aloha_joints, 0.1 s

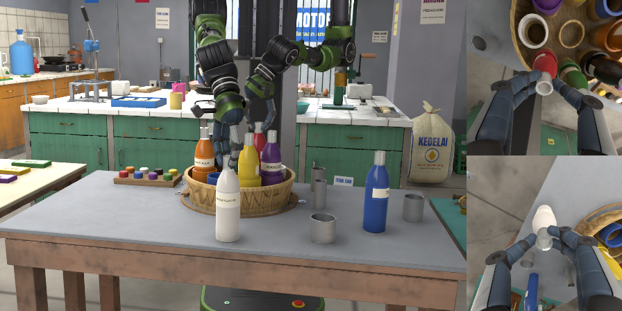R joints -6 39 37 20 -40 149, 735 -124 952, 0 0 -100, -90 -44 -1, 16, tips 0 -19 145, 12 13 147, -12 15 146. L joints -39 -11 109 27 -68 135, 335 -39 965, 0 1 -100, 17 -99 -1, 15, tips 0 19 145, 12 -12 146, -12 -14 146. Torso joints 816. Base. Camera 1805 -100 1210, -97 -1 -23, -1 100 1
[-0.676, -0.195, 1.896, 0.469, -1.192, 2.352, 0.12, 0.000, 0.019, 0.145, 0.012, -0.012, 0.146, -0.012, -0.014, 0.146, -0.111, 0.685, 0.654, 0.355, -0.695, 2.594, 0.12, 0.000, -0.019, 0.145, 0.012, 0.013, 0.147, -0.012, 0.015, 0.146, 0.816, 0.000, 0.000, 0.000]

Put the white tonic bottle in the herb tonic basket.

[-0.676, -0.196, 1.898, 0.469, -1.193, 2.352, 0.00, 0.000, 0.005, 0.140, 0.012, -0.001, 0.141, -0.012, -0.003, 0.142, -0.112, 0.675, 0.675, 0.350, -0.704, 2.600, 0.01, 0.000, -0.007, 0.141, 0.012, 0.003, 0.144, -0.012, 0.005, 0.143, 0.816, 0.000, 0.000, 0.000]
